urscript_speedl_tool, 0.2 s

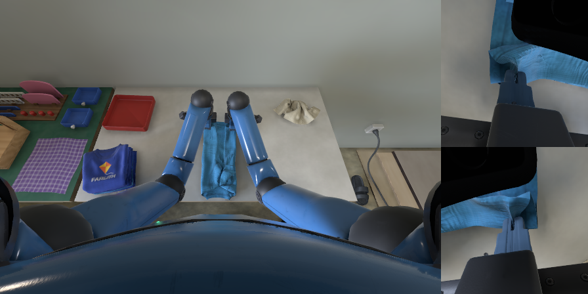R 65 702 472, 2 98 19, 5 -19 98, 2. L -62 704 481, 1 98 19, -6 19 -98, 2. Base. Camera 785, 0 88 47, 100 0 0

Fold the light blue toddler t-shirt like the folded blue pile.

speedl(in_tool([0.001, -0.056, -0.086, -0.26, 0.02, 0.02]), a=5) # right
rq_move(244) # right
speedl(in_tool([-0.001, 0.058, -0.087, 0.26, -0.01, 0.00]), a=5) # left
rq_move(244) # left
set_base([0.000, 0.000, 0.00])
